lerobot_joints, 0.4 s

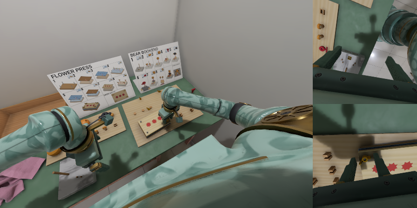R joints 26 45 -44 119 89 -122 82, 351 -236 894, 1 -1 -100, -19 98 -1, 42. L joints 65 32 -74 136 124 -136 65, 286 102 1033, 0 0 -100, -100 -10 0, 110. Torso joints 410. Base. Camera 109 -35 1440, 54 -28 -79, -46 -89 0
{"right_j1.pos": 25.9, "right_j2.pos": 44.6, "right_j3.pos": -44.3, "right_j4.pos": 118.5, "right_j5.pos": 88.8, "right_j6.pos": -122.2, "right_j7.pos": 82.3, "right_grip.pos": 39, "left_j1.pos": 65.5, "left_j2.pos": 31.7, "left_j3.pos": -73.6, "left_j4.pos": 135.5, "left_j5.pos": 124.1, "left_j6.pos": -136.4, "left_j7.pos": 64.7, "left_grip.pos": 100, "t1.pos": 410.2, "forward.pos": 0.0, "left.pos": 0.0, "turn_left.pos": 0.0}

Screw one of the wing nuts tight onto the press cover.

{"right_j1.pos": 26.7, "right_j2.pos": 44.9, "right_j3.pos": -45.3, "right_j4.pos": 118.7, "right_j5.pos": 89.1, "right_j6.pos": -122.2, "right_j7.pos": 31.6, "right_grip.pos": 39, "left_j1.pos": 65.4, "left_j2.pos": 31.7, "left_j3.pos": -73.6, "left_j4.pos": 135.5, "left_j5.pos": 124.0, "left_j6.pos": -136.4, "left_j7.pos": 64.6, "left_grip.pos": 100, "t1.pos": 410.6, "forward.pos": 0.1, "left.pos": 0.0, "turn_left.pos": 0.0}
